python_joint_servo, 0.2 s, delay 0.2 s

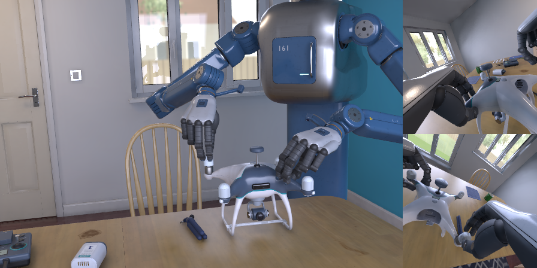R joints 42 41 -53 124 33 -83 46, 647 -113 964, 1 0 -100, 96 29 1, 21, tips 21 44 177, 34 87 178, 9 86 178, -14 57 91, -31 56 83. L joints 3 42 -26 126 10 -44 52, 656 167 921, 39 -36 -85, -90 4 -43, 26, tips 21 -42 176, 34 -92 178, 9 -86 178, -14 -60 82, -31 -58 74. Torso joints 449. Camera 1795 621 1283, -82 -54 -18, -54 84 -4
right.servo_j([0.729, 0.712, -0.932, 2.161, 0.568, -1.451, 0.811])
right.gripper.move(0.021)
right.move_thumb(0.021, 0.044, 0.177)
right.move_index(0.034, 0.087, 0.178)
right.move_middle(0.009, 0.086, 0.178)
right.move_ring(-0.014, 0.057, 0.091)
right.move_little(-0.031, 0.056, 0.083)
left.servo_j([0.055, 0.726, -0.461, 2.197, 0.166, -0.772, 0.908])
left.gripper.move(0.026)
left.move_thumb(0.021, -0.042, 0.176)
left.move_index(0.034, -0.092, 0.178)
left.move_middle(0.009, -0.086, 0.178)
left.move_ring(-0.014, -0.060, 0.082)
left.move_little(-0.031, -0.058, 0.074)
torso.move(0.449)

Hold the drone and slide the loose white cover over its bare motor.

right.servo_j([0.719, 0.712, -0.936, 2.156, 0.558, -1.439, 0.810])
right.gripper.move(0.017)
right.move_thumb(0.021, 0.047, 0.176)
right.move_index(0.034, 0.086, 0.177)
right.move_middle(0.009, 0.085, 0.178)
right.move_ring(-0.014, 0.058, 0.092)
right.move_little(-0.030, 0.056, 0.083)
left.servo_j([0.055, 0.724, -0.464, 2.192, 0.164, -0.771, 0.906])
left.gripper.move(0.012)
left.move_thumb(0.021, -0.046, 0.175)
left.move_index(0.034, -0.088, 0.177)
left.move_middle(0.009, -0.084, 0.177)
left.move_ring(-0.015, -0.060, 0.082)
left.move_little(-0.030, -0.058, 0.075)
